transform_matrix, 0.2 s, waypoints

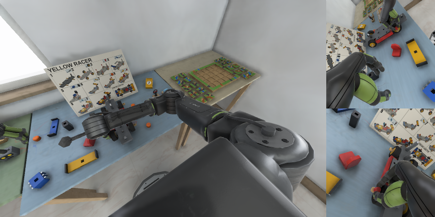R 432 72 73, -8 3 -100, 100 1 -8, 3, tips 15 33 124, 16 57 126, 7 45 64, -10 42 58, -21 41 52. L 502 357 179, 1 1 -100, -20 98 1, 45, tips 15 -17 124, 23 -77 126, 6 -77 125, -10 -40 66, -21 -39 59. Base. Camera 87 -37 584, 53 -33 -78, -53 -85 0
right matrix: -0.003 0.997 -0.076 0.432 1.000 0.005 0.027 0.072 0.027 -0.075 -0.997 0.073; gripper: 0.003; thumb: 0.015 0.033 0.124; index: 0.016 0.057 0.126; middle: 0.007 0.045 0.064; ring: -0.010 0.042 0.058; little: -0.021 0.041 0.052
left matrix: -0.980 -0.198 0.008 0.502 -0.198 0.980 0.009 0.357 -0.010 0.008 -1.000 0.179; gripper: 0.045; thumb: 0.015 -0.017 0.124; index: 0.023 -0.077 0.126; middle: 0.006 -0.077 0.125; ring: -0.010 -0.040 0.066; little: -0.021 -0.039 0.059
base: 0.000 0.000 0.000

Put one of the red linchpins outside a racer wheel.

right matrix: -0.003 0.997 -0.077 0.433 1.000 0.005 0.023 0.071 0.024 -0.077 -0.997 0.073; gripper: 0.000; thumb: 0.016 0.037 0.124; index: 0.016 0.053 0.125; ring: -0.010 0.042 0.057; little: -0.021 0.040 0.053
left matrix: -0.980 -0.198 0.008 0.502 -0.198 0.980 0.010 0.356 -0.009 0.009 -1.000 0.179; thumb: 0.015 -0.017 0.125; index: 0.023 -0.076 0.126; middle: 0.006 -0.076 0.125; little: -0.021 -0.039 0.060
